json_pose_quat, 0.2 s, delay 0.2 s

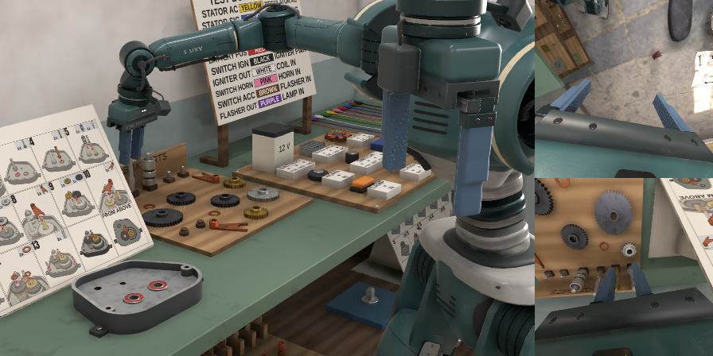R 462 -558 141, 10 -11 -99, 72 69 0, 28. L 362 447 417, 0 0 -100, 0 100 0, 110. Base. Camera 696 994 635, -31 -89 -33, -95 33 0
{"right": {"position": [0.462, -0.558, 0.141], "rotation": [0.069, 0.391, 0.917, -0.029], "gripper": 0.028}, "left": {"position": [0.362, 0.447, 0.417], "rotation": [0.000, 0.000, 1.000, 0.000], "gripper": 0.110}, "base": [0.000, 0.000, 0.000]}

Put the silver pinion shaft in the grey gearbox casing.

{"right": {"position": [0.515, -0.605, 0.138], "rotation": [0.082, 0.353, 0.932, -0.028]}, "left": {"position": [0.363, 0.447, 0.417]}}
